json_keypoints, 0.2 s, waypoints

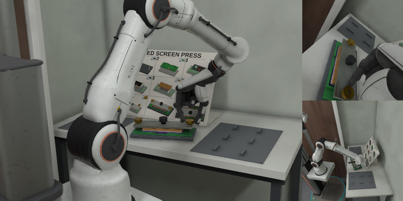R 568 107 67, -1 6 -100, -25 97 6, 17, tips 19 39 177, 25 91 178, 9 63 98, -14 58 88, -31 57 79. Base. Camera -497 -710 519, 70 66 -27, 68 -73 -3
{"arm": {"points": [569.7, 100.0, 186.7, 572.7, 89.2, 65.8, 563.4, 124.7, 68.0], "thumb": [19.0, 39.2, 176.8], "index": [24.5, 91.4, 178.0], "middle": [9.0, 63.0, 98.3], "ring": [-13.7, 58.3, 88.5], "little": [-30.8, 57.3, 79.1]}, "base": [0.0, 0.0, 0.000]}

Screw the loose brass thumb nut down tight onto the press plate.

{"arm": {"points": [570.1, 100.1, 186.5, 571.9, 93.8, 65.9, 564.9, 120.5, 67.5], "thumb": [2.0, 47.2, 176.8], "index": [40.6, 84.3, 178.0], "middle": [8.9, 62.9, 97.8], "ring": [-13.7, 58.4, 88.7], "little": [-30.5, 57.3, 79.0]}}
